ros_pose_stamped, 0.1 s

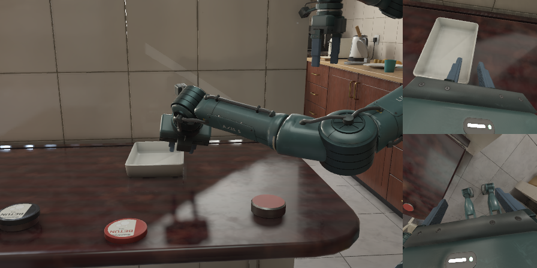R 415 36 1077, 0 0 -100, 0 -100 0, 110. L 589 437 885, 59 -48 -65, -71 -69 -13, 36. Camera -49 1094 1165, 64 -73 -26, -75 -66 -1
right_pose: {position: {x: 0.4150, y: 0.0360, z: 1.0769}, orientation: {x: -1.000, y: 0.000, z: 0.000, w: 0.000}}
right_gripper: {position: 0.1100}
left_pose: {position: {x: 0.5888, y: 0.4366, z: 0.8851}, orientation: {x: 0.825, y: -0.377, z: 0.407, w: 0.104}}
left_gripper: {position: 0.0360}

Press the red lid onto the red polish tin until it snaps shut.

right_pose: {position: {x: 0.4148, y: 0.0360, z: 1.0770}, orientation: {x: -1.000, y: 0.000, z: 0.000, w: 0.000}}
left_pose: {position: {x: 0.5901, y: 0.4323, z: 0.8551}, orientation: {x: 0.821, y: -0.387, z: 0.407, w: 0.107}}
